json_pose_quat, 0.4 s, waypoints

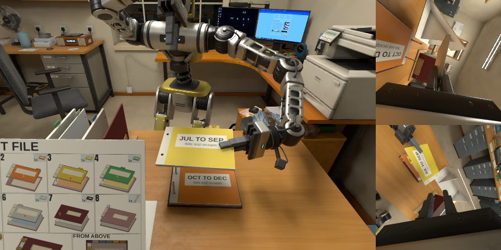R 440 133 1209, 58 13 -80, 81 -5 58, 24. L 539 322 959, 49 -87 -10, 18 -1 98, 8. Base. Camera 995 362 1327, -80 -26 -55, -31 95 1
{"right": {"position": [0.440, 0.133, 1.209], "rotation": [0.167, 0.672, 0.670, 0.267], "gripper": 0.024}, "left": {"position": [0.539, 0.322, 0.959], "rotation": [0.660, 0.701, 0.240, 0.122], "gripper": 0.008}, "base": [0.000, 0.000, 0.000]}

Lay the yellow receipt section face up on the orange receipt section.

{"right": {"position": [0.441, 0.133, 1.209]}, "left": {"position": [0.538, 0.348, 0.901], "rotation": [0.643, 0.703, 0.214, 0.217], "gripper": 0.000}}
